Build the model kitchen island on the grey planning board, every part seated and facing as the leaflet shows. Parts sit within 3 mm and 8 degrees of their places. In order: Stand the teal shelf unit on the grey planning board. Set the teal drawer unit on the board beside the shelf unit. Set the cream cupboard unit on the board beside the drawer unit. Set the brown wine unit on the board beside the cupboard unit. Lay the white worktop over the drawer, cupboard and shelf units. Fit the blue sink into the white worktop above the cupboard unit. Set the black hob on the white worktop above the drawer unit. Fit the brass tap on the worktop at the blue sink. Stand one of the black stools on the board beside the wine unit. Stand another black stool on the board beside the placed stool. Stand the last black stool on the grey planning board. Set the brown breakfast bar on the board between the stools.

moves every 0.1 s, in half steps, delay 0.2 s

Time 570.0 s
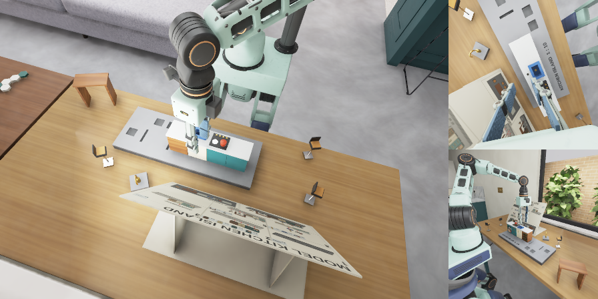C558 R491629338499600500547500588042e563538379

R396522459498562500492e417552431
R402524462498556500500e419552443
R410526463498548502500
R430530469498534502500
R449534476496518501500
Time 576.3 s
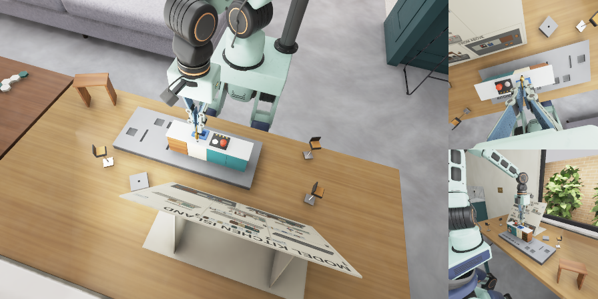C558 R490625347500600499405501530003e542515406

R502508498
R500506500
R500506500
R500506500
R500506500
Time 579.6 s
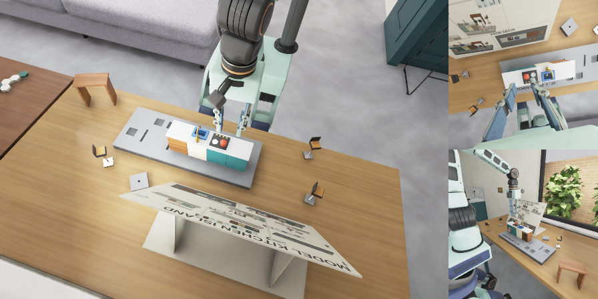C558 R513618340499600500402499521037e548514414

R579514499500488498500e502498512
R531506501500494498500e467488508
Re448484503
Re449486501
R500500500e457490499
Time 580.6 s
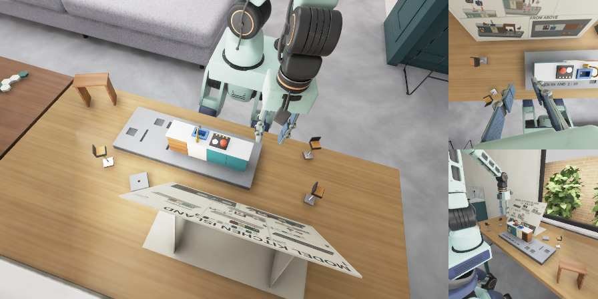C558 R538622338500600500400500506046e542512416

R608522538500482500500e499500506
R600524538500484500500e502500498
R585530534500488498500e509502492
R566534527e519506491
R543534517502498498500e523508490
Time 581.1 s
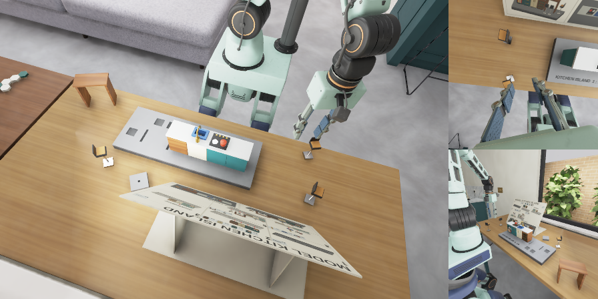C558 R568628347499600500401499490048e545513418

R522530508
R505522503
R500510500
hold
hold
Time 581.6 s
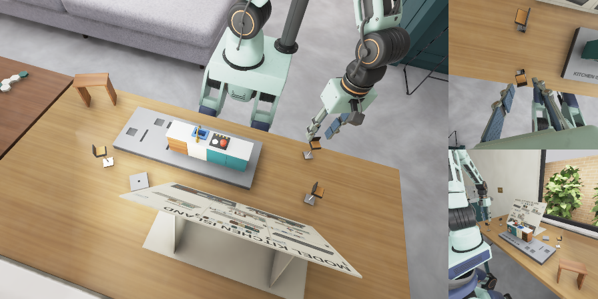C558 R578637351499600501401499487048e550514416

hold
R504514499
R508528497498502500500
R506536497
R502538500
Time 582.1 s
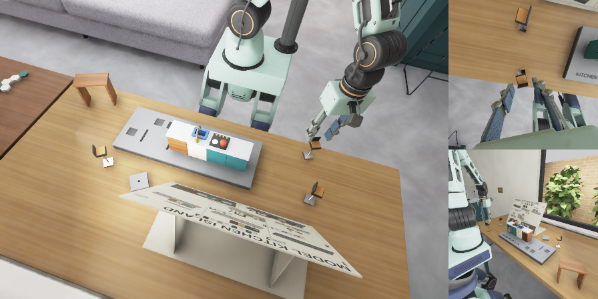C558 R579638351500600501401500487048e551515415

R500534500
R500524500
R500512500
hold
hold
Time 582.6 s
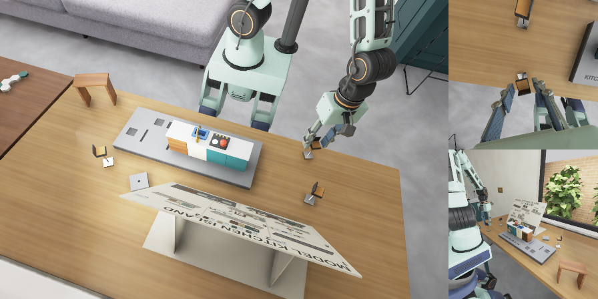C558 R580647351499600500401499488048e556518411

R500500500500500500478
hold
hold
hold
hold
hold
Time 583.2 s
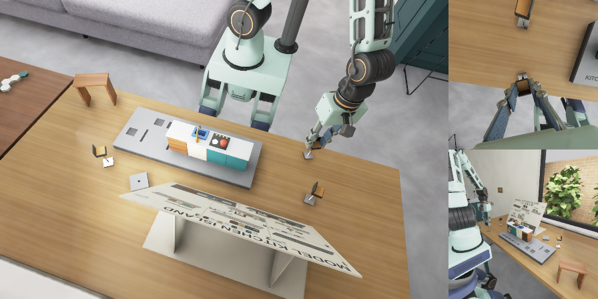C558 R580647351500600500401500488029e556518411

R500500500500500500495
hold
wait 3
R498484500
R494468499
R475454496
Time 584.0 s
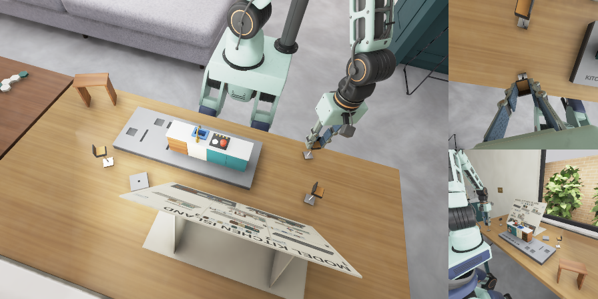C558 R580647351500600500401500488029e556518411

R452450492
R421454489500504500500
R399464489500508500500
R386480495500514500500
R381494504500516500500
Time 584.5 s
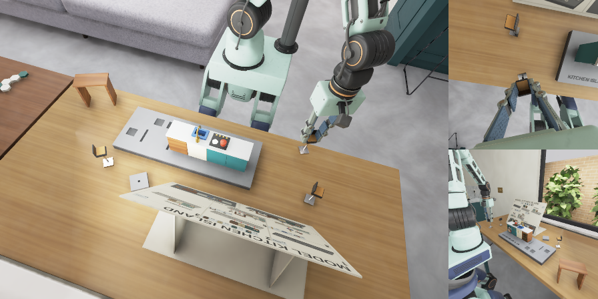C558 R569636349500600499401500489029e545513416

R381506518500518502500
R381510529500520502500
R384506532500520502500
R384502534500518502500
R384498536500518502500
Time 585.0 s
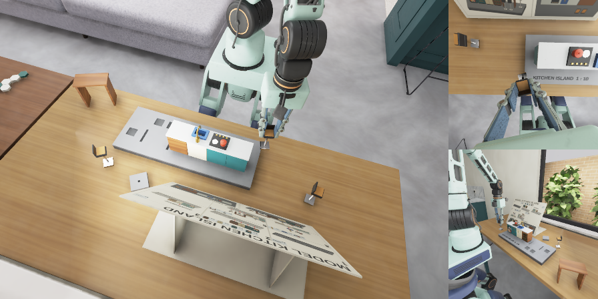C558 R537635352501600499400501504029e531510421

R386496536500520502500
R385494538500520502500
R384494536501518504500e475500521
R384494536501514504500
R384494534500510502500
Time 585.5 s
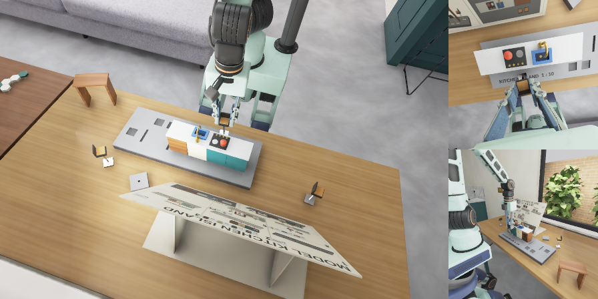C558 R505634362501600499403501522029e520510429

R388498533
R396504530
R415514523
R434526517
R463530510
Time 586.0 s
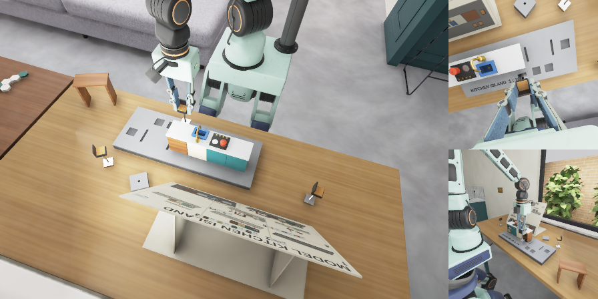C558 R475633371501600499405501530029e522510423

R485526505
R496516501500502502500
hold
R502500500500500500500
hold
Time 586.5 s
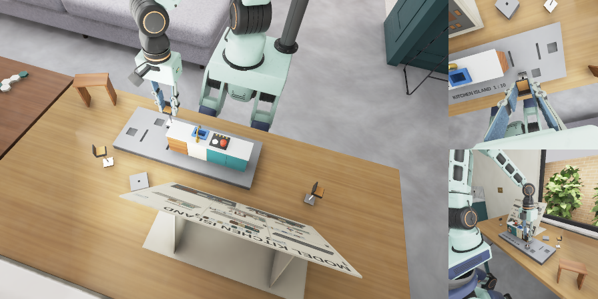C558 R465640374500600499405500530029e524513407

R500500500
hold
R500502500
R500506500
R500508500500500502500
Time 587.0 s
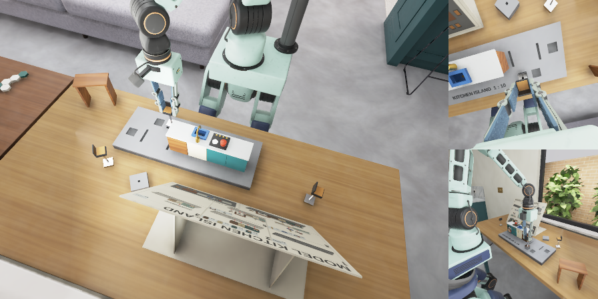C558 R465640374500600499405500530029e524513407

R500508500
R500506500
R500506500
R500506500
R500506500
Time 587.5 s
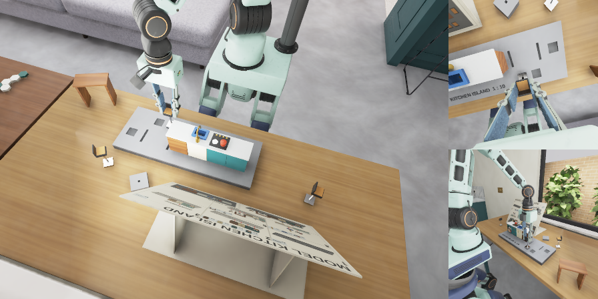C558 R465642374499600500405499530029e524514405

R500506500
R500506500
R500504500
R500504500
R500506500
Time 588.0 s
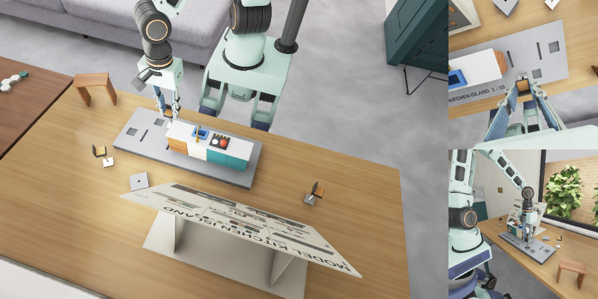C558 R466643374499600499405499530029e524514404

hold
R500500500
hold
hold
hold
hold
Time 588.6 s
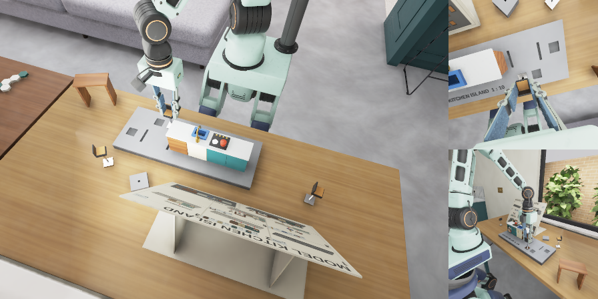C558 R465644374499600500405499530029e524514404

hold
R500500500500500500513
hold
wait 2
R500492500
R500474500
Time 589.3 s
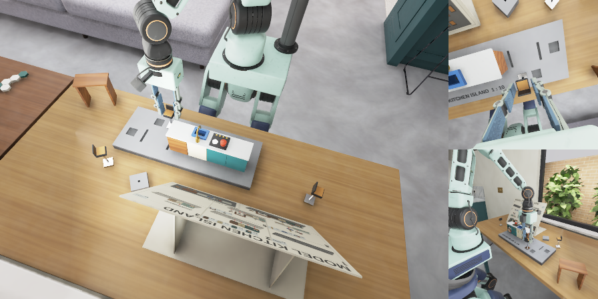C558 R465644374499600500405499530042e524514404

R509452494
R528430483
R550428471
R572442459
R589460448502502498503
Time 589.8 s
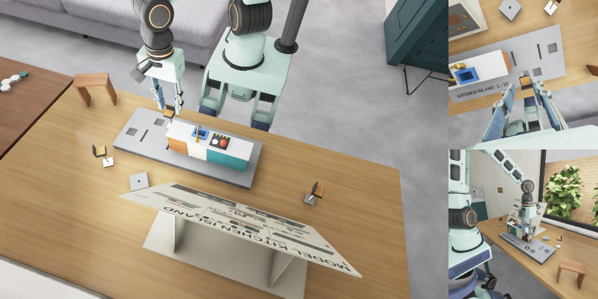C558 R468634372499600499405499530042e524511417

R598476445502504498500
R602490442502504500500
R602498442500504500500
R602504442500504498503
R600506442499504496500
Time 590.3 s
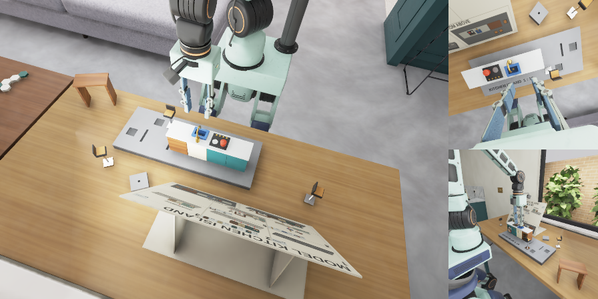C558 R492624359498600500405498532045e518510430

R601508440500504498500
R602510442500504498500
R602510442500504498500
R599508440498504498500e565516454
R599508440498504498500
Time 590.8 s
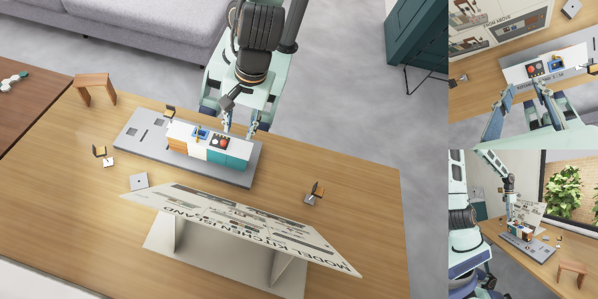C558 R520625343499600501407499536048e532511418

R599508440498504498500
R599508440500504498500
R601510440500504498500
R598512443
R590516446498502498500e556540462
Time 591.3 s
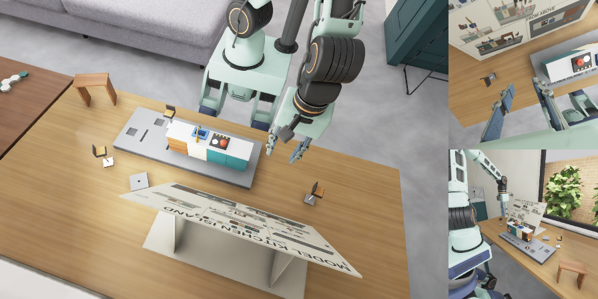C558 R547627327499600501408499539048e550517405

R577520452
R561526463
R540530475
R520528486
R505522495
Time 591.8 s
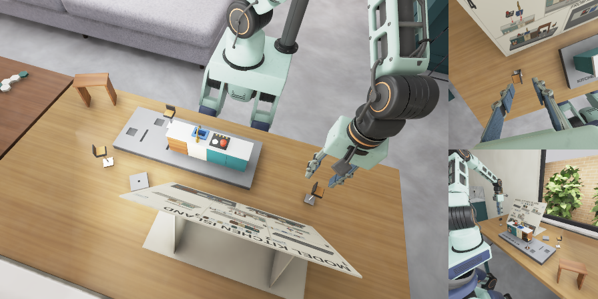C558 R569631315499600501409499541048e564528394

hold
hold
hold
R500514500500502498500
R500528498
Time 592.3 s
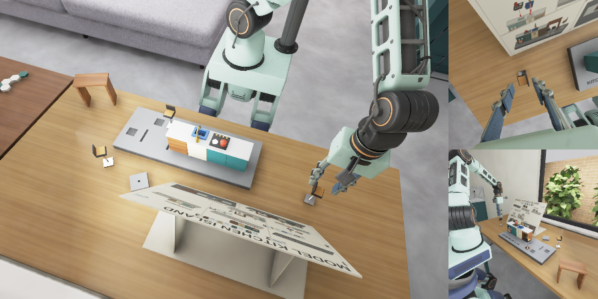C558 R573637313500600500409500541048e566530392

R500536498500502500500
R500536498
R500532500
R500526500
hold
